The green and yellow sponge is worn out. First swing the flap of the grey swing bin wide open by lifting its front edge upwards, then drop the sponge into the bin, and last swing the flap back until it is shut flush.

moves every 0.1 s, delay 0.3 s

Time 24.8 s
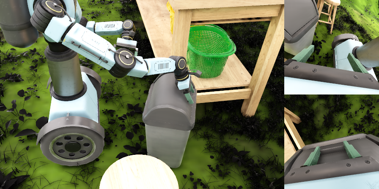C541 R566728512544590491480500402084e480655482 L475716573487556418402480502110e408689629

hold
R496486501500500500509
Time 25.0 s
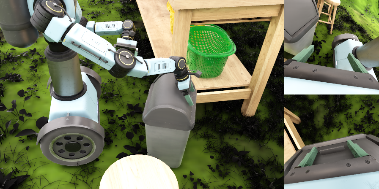C541 R566728512544589491480500402099e480655482 L475716573487556418402480502110e408689629

R491471502500500500511
R487460502
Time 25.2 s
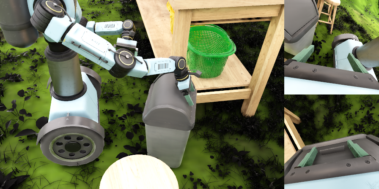C541 R566728512544589491480500402099e480655482 L475716573487556418402480502110e408689629

R484456503
R483453503
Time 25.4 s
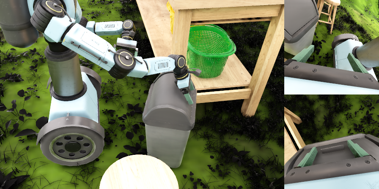C541 R564722513544589491480500402110e480654477 L475716573487556418402480502110e408689629

R482455504
R485463503
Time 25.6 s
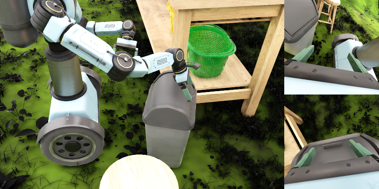C541 R561712513544589491480500402110e479653471 L475716573487555418402480502110e408689629

R489472502
R494486501
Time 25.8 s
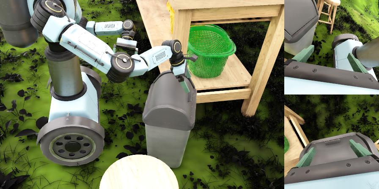C541 R557702514544589491480500402110e479650466 L475716573487555418402480502110e408689629

R498496501
hold
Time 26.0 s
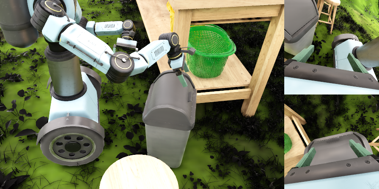C541 R554696515544589491480500402110e480648464 L475716573487555418402480502110e408689629

hold
hold
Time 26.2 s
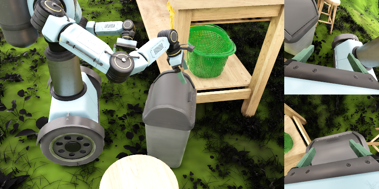C541 R553695515544589491480500402110e480648464 L475716573487556418402480502110e408689629

hold
hold
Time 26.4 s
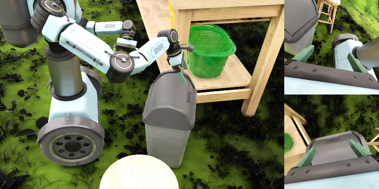C541 R553695515544589491480500402110e480648464 L475716573487556418402480502110e408689629

hold
hold
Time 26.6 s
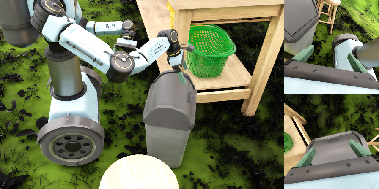C541 R553695515544589491480500402110e480648464 L475716573487556418402480502110e408689629

hold
hold
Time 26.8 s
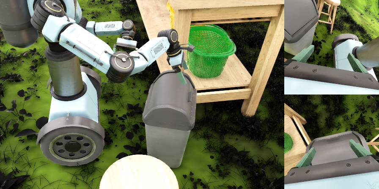C541 R553695515544589491480500402110e480648464 L475716573487556418402480502110e408689629

done
